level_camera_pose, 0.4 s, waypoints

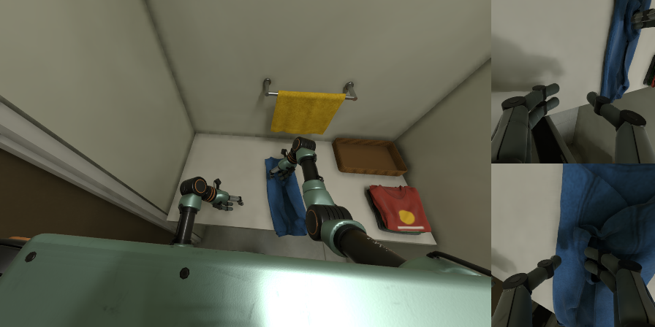R 160 742 400, -32 94 -8, 92 33 22, 34, tips 0 -26 145, 12 25 146, -12 25 146. L -46 718 243, 58 82 2, 82 -58 3, 41, tips 0 29 145, 12 -28 147, -12 -29 146. Base. Head 5 57. Camera 790, 0 84 54, 100 0 0
R540686350468594492592533522034t500500500i500500500m500500500 L489679311558582502582442503041t500500500i500500500m500500500 B500500500 E500500

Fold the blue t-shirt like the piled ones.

R536685349461592491589540522034i500501500
